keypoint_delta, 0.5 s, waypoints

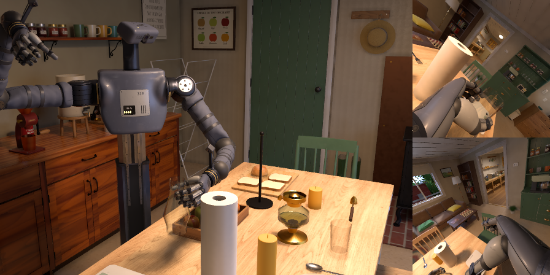R -496 56 1252, 76 64 -12, -10 -6 -99, 96, tips 15 -12 123, 21 106 124, 4 106 125, -13 107 122, -28 104 102. L -99 503 1255, -93 18 -34, -34 0 94, 46, tips 15 -12 124, 21 -73 125, 4 -73 125, -13 -77 121, -27 -78 109. Camera 746, 0 24 97, 100 0 0

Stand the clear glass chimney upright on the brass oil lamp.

R500500500 L569393580552498372584498430t501476496i500513497m500507498r500502500l500501500
